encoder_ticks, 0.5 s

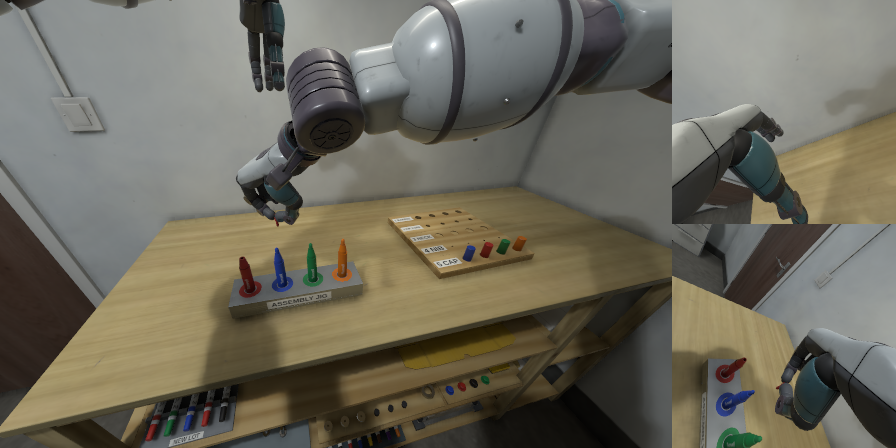R joints -12 131 63 129 73 -55 46, 664 -92 1041, 25 -15 -96, 78 61 11, 0, tips 24 45 133, 28 67 136, 9 56 79. L joints 148 6 -71 69 70 -100 58, 819 -144 1276, 0 0 -100, -100 0 0, 119, tips 22 14 152, 30 -130 154, 6 -130 154. Torso joints 289. Base. Camera 257 -37 1262, 78 -36 -52, -41 -91 0
1917,3543,2762,3514,2878,1427,2575,0,24,45,133,28,67,136,9,56,79,3731,2119,1243,2830,2840,905,2709,119,22,14,152,30,-130,154,6,-130,154,289,0,0,2048

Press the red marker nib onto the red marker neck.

1870,3647,2774,3494,2809,1424,2693,1,25,47,132,28,64,135,9,55,83,3731,2119,1243,2830,2839,905,2710,119,22,14,152,30,-130,154,6,-130,154,290,0,0,2048
